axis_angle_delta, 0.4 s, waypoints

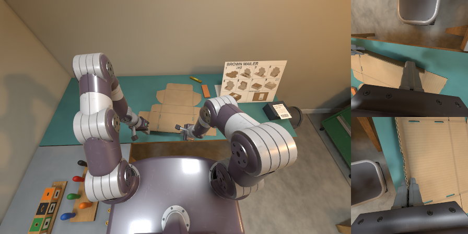R 362 -59 807, 32 33 -89, 95 -11 30, 7. L 355 158 865, 1 -31 -95, 12 94 -31, 0. Base. Head -2 60. Camera 8 -1 1628, 50 -1 -86, -3 -100 0

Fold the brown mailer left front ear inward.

right position: 0.9 0.0 -0.1; rotation: 0.14 0.99 0.00 14.0; gripper: 0.0
left position: 0.1 0.0 -0.2; gripper: 0.0
base: 0.0 0.0 0.0
head: 0.0 -0.2
